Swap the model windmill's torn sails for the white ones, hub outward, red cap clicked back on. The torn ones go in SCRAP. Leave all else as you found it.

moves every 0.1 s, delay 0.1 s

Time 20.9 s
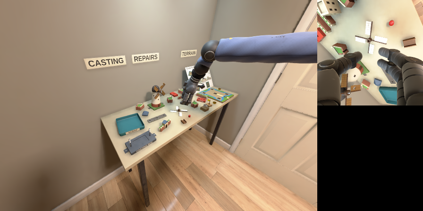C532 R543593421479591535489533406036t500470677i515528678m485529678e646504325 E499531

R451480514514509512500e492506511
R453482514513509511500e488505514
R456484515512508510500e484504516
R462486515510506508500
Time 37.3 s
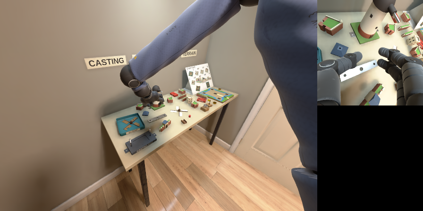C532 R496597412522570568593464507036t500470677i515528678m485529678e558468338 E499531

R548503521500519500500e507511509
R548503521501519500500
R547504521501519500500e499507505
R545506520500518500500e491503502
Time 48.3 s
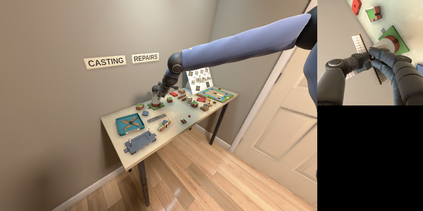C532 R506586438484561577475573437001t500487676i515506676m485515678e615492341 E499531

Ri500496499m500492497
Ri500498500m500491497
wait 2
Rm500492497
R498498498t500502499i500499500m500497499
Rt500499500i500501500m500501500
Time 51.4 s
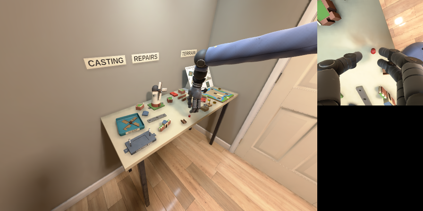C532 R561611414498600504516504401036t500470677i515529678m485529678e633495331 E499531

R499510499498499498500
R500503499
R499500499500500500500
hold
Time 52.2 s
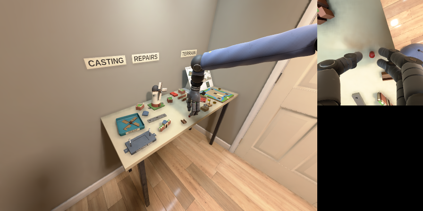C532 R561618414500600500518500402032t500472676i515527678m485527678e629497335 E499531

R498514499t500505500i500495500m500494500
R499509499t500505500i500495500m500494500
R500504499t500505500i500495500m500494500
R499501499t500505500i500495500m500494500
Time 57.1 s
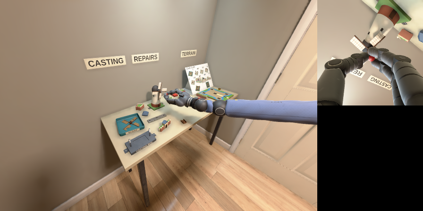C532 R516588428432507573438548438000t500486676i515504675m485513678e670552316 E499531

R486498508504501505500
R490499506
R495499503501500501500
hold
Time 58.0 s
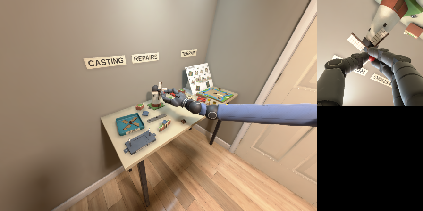C532 R511587432433499575434547441000t500486676i515504675m485513678e664558323 E499531

R495499503
R495499503
R496498504
R496498504
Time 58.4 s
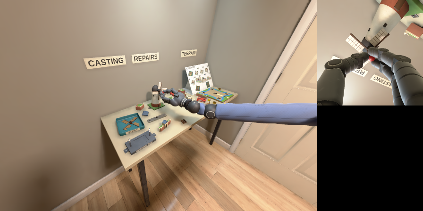C532 R510588434433499575434547441000t500486676i515504675m485513678e663558325 E499531

R499499499
R500499498i500499500m500488495
hold
hold
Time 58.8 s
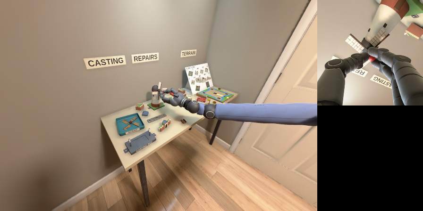C532 R509588434433500575434547441000t500486676i515504675m485513678e663559325 E499531

hold
hold
R500498499t500502500i500502501m500491497
R501498500t500501500i500503501m500493498
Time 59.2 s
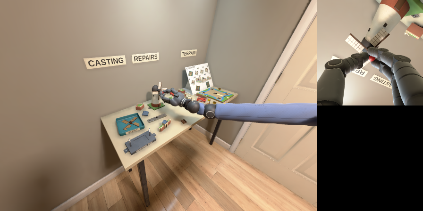C532 R509588434433499575434547441000t500486676i515504675m485513678e663558325 E499531

R500498500
R498498502t500503499
R496498503t500505498i500499500m500493497
R495498504i500498499
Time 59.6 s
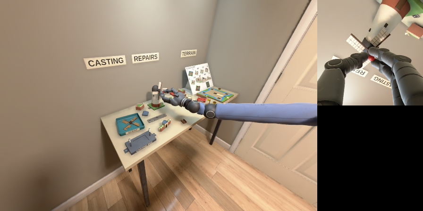C532 R510587435433499575434547441002t500485677i515506676m485513678e663558325 E499531

R496498503
Rt500505498m500492497
hold
hold
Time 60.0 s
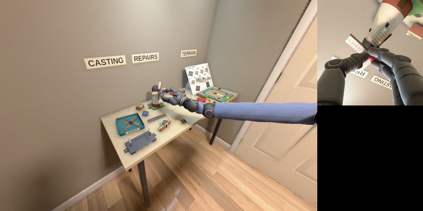C532 R509587436433500575434547441001t500485676i515505676m485513678e662558326 E499531

R499499499t500503499m500496498
R498499500t500501500i500499500m500499500
Rt500499500i500502500m500501500
Rt500497500i500503500m500502500
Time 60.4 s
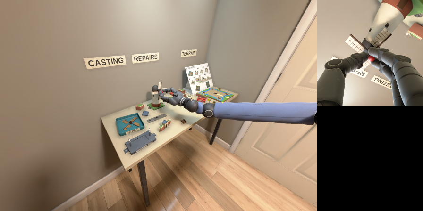C532 R508587436433499575434547441001t500485677i515505676m485513678e661558326 E499531

Rt500496500i500505500m500504500
Rt500495500i500510501m500505500
Rt500497500i500513502m500505500
Ri500510502m500503500
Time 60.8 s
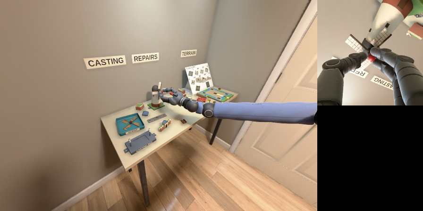C532 R508587436433499575434547441012t500480677i515512676m485518678e661558327 E499531

R502499496i500505502m500501500
R505500493i500501501
R507501493m500499500
R506502494
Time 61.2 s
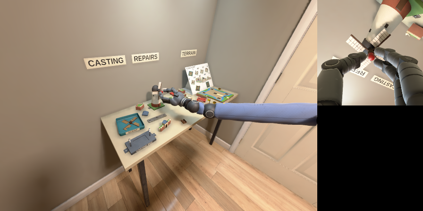C532 R510588435433500575434547441017t500480677i515519678m485520678e663559325 E499531

R503501496
hold
hold
Rt500504500i500496500m500495500
R499499500t500505500i500495500
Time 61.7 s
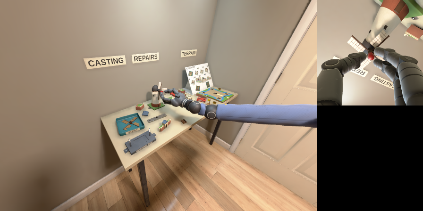C532 R511588434433499575434547441016t500480677i515519678m485519678e664559324 E499531

Rt500505500i500495500m500494500
Rt500505500i500495500m500494500
Rt500505500i500495500m500494500
Rt500505500i500495500m500499499
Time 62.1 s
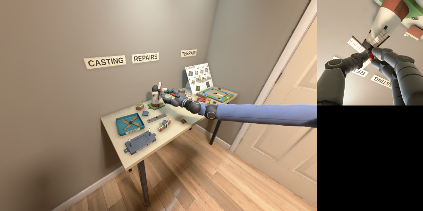C532 R511589434433499575434547441004t500486677i515513678m485513679e664559324 E499531

Rt500505500i500495500m500500499
R499498500t500508496i500494497m500490496
R498498500t500520488i500484491m500479491
R497498501t500530479i500476485m500469484
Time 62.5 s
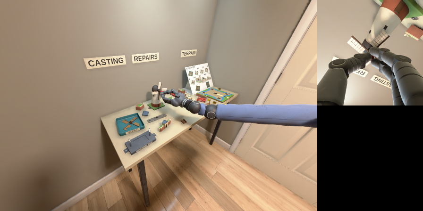C532 R511589434433500575434547441000t500492676i515507678m485513678e664559324 E499531

R497498503t500531478i500475485m500466482
R496498505m500466481
R495498507
R494499507t500529480
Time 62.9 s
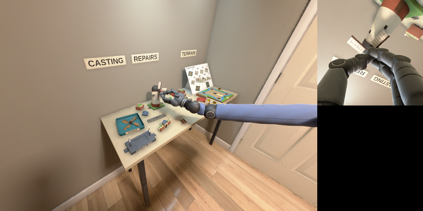C532 R510589435433499574434547441000t500496672i515503674m485513679e663560325 E499531

R493498508
R493498509e493496507
R493498509e495497507
R492498509
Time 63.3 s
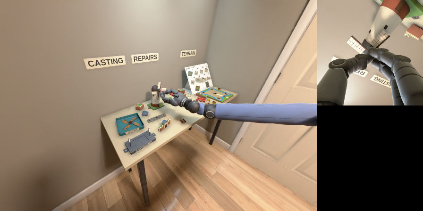C532 R510588436433499574434547441000t500496672i515503674m485513679e662559326 E499531

hold
hold
R496498503t500528480i500478487
R499498498t500518488i500487492m500475487
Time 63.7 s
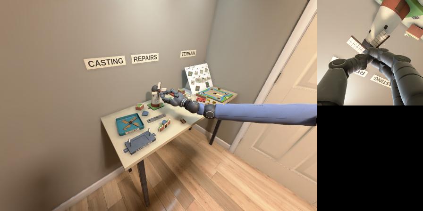C532 R510589436432499574434547441000t500496672i515503674m485513679e662559326 E499531

R500498497t500499499i500504500m500493496
Rt500484503i500516503m500507499
Rt500482504i500517504m500509500
R499497499t500484504i500513503m500511501
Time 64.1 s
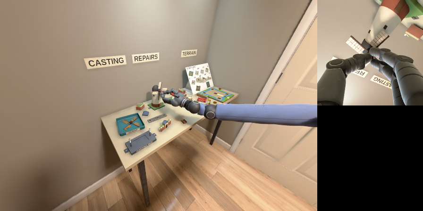C532 R511589434433499574434547441002t500488674i515511676m485513677e663559324 E499531

R497498501t500494502m500506501
R495498504m500502500
R494499505m500499500
R495499505m500499500
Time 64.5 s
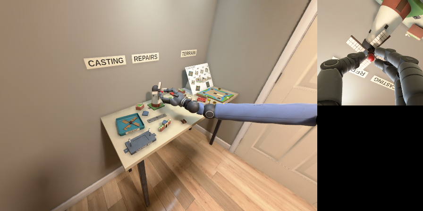C532 R510588435433499575434547441020t500478677i515520678m485521678e662559325 E499531

R496499502
R498498500
hold
hold
Rt500505500i500496500m500496500
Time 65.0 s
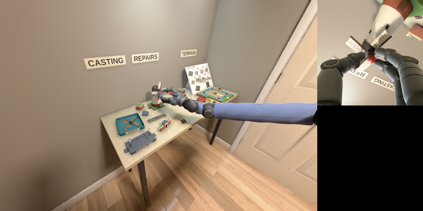C532 R509588437433499575434547441020t500478677i515520678m485521678e661559327 E499531

R498499500i500495500m500495500
Rt500505500m500495500
Rt500505500i500495500m500501500
Rt500505500i500495500m500501500
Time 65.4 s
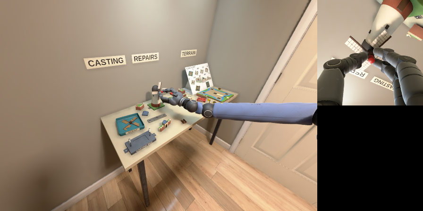C532 R508588437433499575434547441011t500483677i515516678m485518679e661559327 E499531

Rt500505500i500495500
Rt500501500i500495500
Ri500495500
R500499498t500504498i500499499m500497499
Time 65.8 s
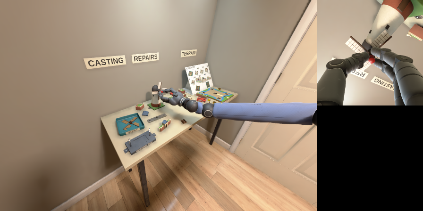C532 R508588437433499575434547441006t500486677i515510678m485519679e661559327 E499531

R501499497t500510496i500496497m500493497
Rt500515494i500493496m500489496
Rt500515493i500492496m500487495
Rt500513494i500495498
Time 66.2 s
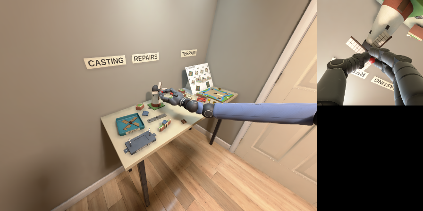C532 R509588437434499575434547441000t500490676i515505675m485519678e661559326 E499531

R499499497m500486495
Rt500510496m500490497
Rt500503499i500499500m500497499
R498499498t500499500i500501500m500501500
Rt500498500i500503500m500502500
Rt500497499i500504500m500503500
Rt500497499i500505500m500505499
R499498498t500485499i500516502m500511499
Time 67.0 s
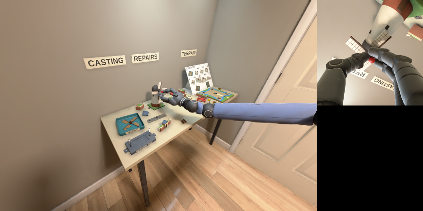C532 R509588437433500575434547441004t500486677i515505675m485521679e661560327 E499531

R501498496t500478500i500525503m500518500
R504498493t500473501i500531503m500524501e506497495
R507499489t500479500i500526501m500519500
R510497486500500499500t500488500m500510499
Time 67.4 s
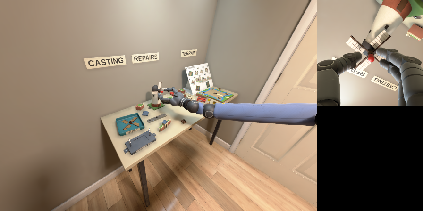C532 R510588435433500575434547441046t500465676i515529678m485538679e662559325 E499531

R512495483498500498500i500508500m500501499
R513491480495500496500m500498500
R513487480492500494500
R512483481489500492500i500501500
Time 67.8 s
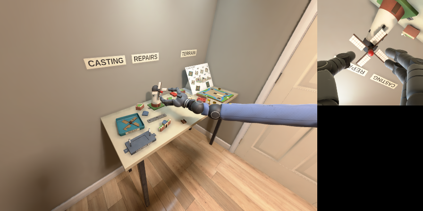C532 R514588430434502575435547440070t500454676i515544678m485547678e668556318 E499531

R512481482486500490500e511458479
R512479482485500488500e506453482
R512479482485499487500
R512479483485500488500
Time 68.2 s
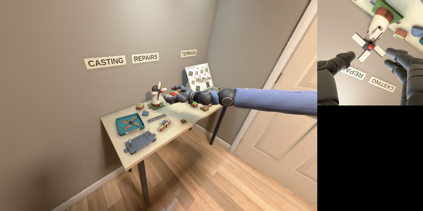C532 R520581421436525572441543432070t500453676i515545678m485546678e672540310 E499531

R511481485486501489500
R508484487488500490500
R505488490491500493500
R503492494493500495500
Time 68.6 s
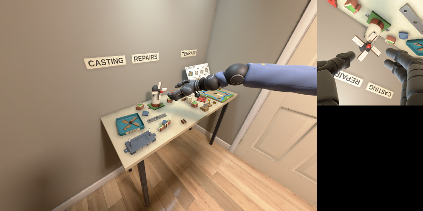C532 R526574415441547565447539424070t500453676i515545678m485546678e671526307 E499531

R501495497
hold
hold
hold
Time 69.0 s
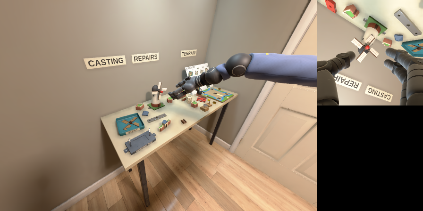C532 R527573413443554562449536422070t500453676i515545678m485546678e670521307 E499531

hold
R498499499
R497499499
hold
hold
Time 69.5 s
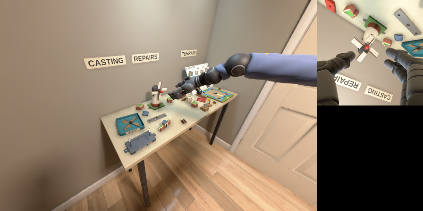C532 R527573413443554562449536422070t500453676i515545678m485546678e670521307 E499531

hold
hold
hold
hold
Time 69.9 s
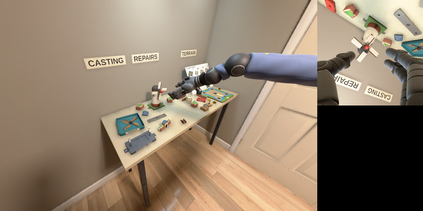C532 R527573413443554562449536422070t500453676i515545678m485546678e670521307 E499531

hold
hold
hold
hold
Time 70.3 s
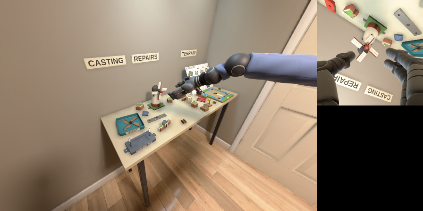C532 R527573413443554562449536422070t500453676i515545678m485546678e670521307 E499531

done
